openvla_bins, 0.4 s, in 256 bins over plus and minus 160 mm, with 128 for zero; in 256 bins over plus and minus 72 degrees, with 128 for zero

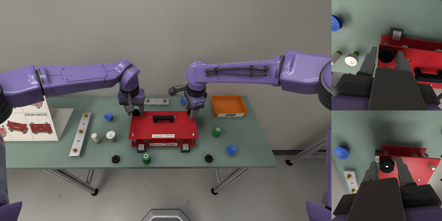R 111 6 669, 0 62 79, 26 76 -60, 44. L -132 7 669, 0 62 78, 100 3 -3, 45. Base. Head 0 52. Camera 638, 0 -62 -78

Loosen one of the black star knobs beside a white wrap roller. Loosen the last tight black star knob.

128 128 128 128 128 128 12 128 128 128 128 128 128 13 128 128 128 128 128
